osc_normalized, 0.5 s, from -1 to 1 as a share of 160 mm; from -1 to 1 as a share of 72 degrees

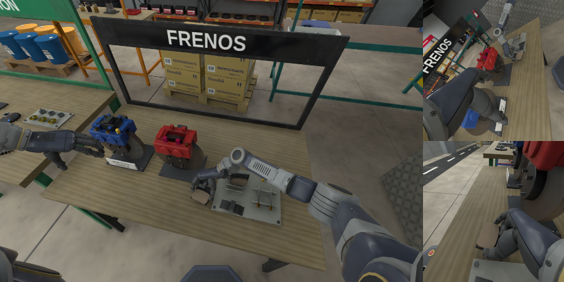R 433 42 41, -50 22 -84, 43 90 -2, 43, tips 14 7 125, 14 87 125, 6 44 69, -10 41 61, -22 40 56. L 437 413 276, 11 -13 -99, -35 92 -16, 96, tips 15 12 123, 21 -106 124, 4 -106 125, -13 -107 122, -28 -104 102. Base. Head 0 49. Camera 112 2 743, 66 0 -75, 0 -100 0

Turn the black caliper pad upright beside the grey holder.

[-0.003, -0.002, 0.131, -0.322, -0.185, -0.118, 0.42, 0.004, 0.040, -0.005, 0.005, -0.040, -0.005, 0.000, 0.000, -0.006, 0.000, 0.002, -0.006, -0.001, 0.006, -0.005, 0.000, 0.000, 0.000, 0.000, 0.000, 0.000, -1.00, 0.000, 0.000, 0.000, 0.000, 0.000, 0.000, 0.000, 0.000, 0.000, 0.000, 0.000, 0.000, 0.000, 0.000, 0.000, 0.000, 0.000, 0.000, 0.000, 0.000]
